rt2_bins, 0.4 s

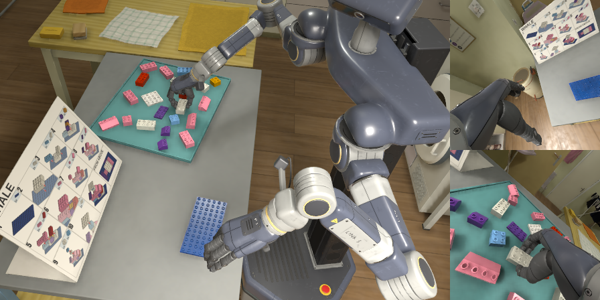R 468 -339 30, 0 0 -100, 96 -29 0, 28, tips 15 25 124, 24 67 125, 6 68 125, -10 40 65, -22 39 59. L 390 404 281, 0 0 -100, -100 0 0, 96, tips 15 12 123, 21 -106 124, 4 -106 125, -13 -107 122, -28 -104 102. Base. Camera 508 794 1034, -13 -66 -74, -99 13 5

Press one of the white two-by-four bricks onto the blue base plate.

0 128 128 138 128 128 128 226 129 138 124 127 122 126 127 122 125 128 128 126 129 129 126 128 128 128 128 128 128 0 128 128 128 128 128 128 128 128 128 128 128 128 128 128 128 128 128 128
